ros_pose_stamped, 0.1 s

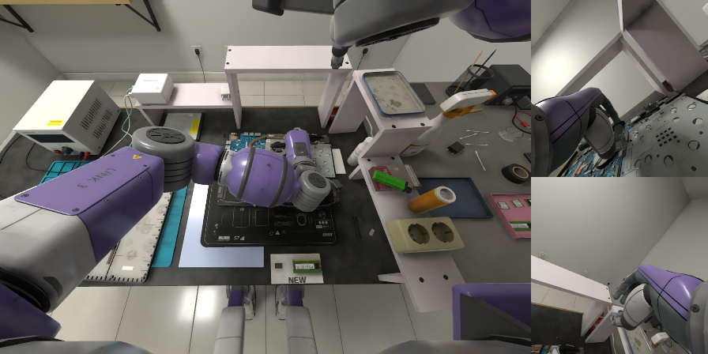R 481 -124 337, 38 -16 -91, 84 -34 42, 24, tips 15 28 124, 24 67 125, 6 66 125, -10 40 66. L 511 -88 44, 58 11 -81, -81 -1 -58, 0, tips 18 -40 106, 19 -57 107, 6 -45 62, -10 -44 55. Base. Head 0 63. Camera 165 0 499, 45 0 -89, 0 -100 0
right_pose: {position: {x: 0.4808, y: -0.1240, z: 0.3366}, orientation: {x: 0.810, y: 0.547, z: 0.117, w: 0.178}}
right_gripper: {position: 0.0239}
right_thumb: {thumb_x: 0.0151, thumb_y: 0.0276, thumb_z: 0.1240}
right_index: {index_x: 0.0243, index_y: 0.0667, index_z: 0.1250}
right_middle: {middle_x: 0.0064, middle_y: 0.0664, middle_z: 0.1249}
right_ring: {ring_x: -0.0099, ring_y: 0.0403, ring_z: 0.0662}
left_pose: {position: {x: 0.5112, y: -0.0882, z: 0.0441}, orientation: {x: -0.689, y: 0.656, z: -0.181, w: 0.251}}
left_gripper: {position: 0.0000}
left_thumb: {thumb_x: 0.0184, thumb_y: -0.0402, thumb_z: 0.1059}
left_index: {index_x: 0.0185, index_y: -0.0570, index_z: 0.1074}
left_middle: {middle_x: 0.0063, middle_y: -0.0454, middle_z: 0.0622}
left_ring: {ring_x: -0.0103, ring_y: -0.0435, ring_z: 0.0554}
base: {forward: 0.0000, left: 0.0000, turn_left: 0.000}
head: {pan: -0.001, tilt: 1.099}

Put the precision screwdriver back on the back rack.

right_gripper: {position: 0.0238}
right_index: {index_x: 0.0243, index_y: 0.0664, index_z: 0.1255}
right_middle: {middle_x: 0.0063, middle_y: 0.0668, middle_z: 0.1245}
right_ring: {ring_x: -0.0099, ring_y: 0.0403, ring_z: 0.0663}
left_pose: {position: {x: 0.5111, y: -0.0877, z: 0.0471}, orientation: {x: -0.689, y: 0.657, z: -0.179, w: 0.249}}
left_gripper: {position: 0.0002}
left_thumb: {thumb_x: 0.0217, thumb_y: -0.0639, thumb_z: 0.0884}
left_index: {index_x: 0.0256, index_y: -0.0298, index_z: 0.0831}
left_ring: {ring_x: -0.0102, ring_y: -0.0436, ring_z: 0.0553}
head: {pan: -0.002, tilt: 1.097}
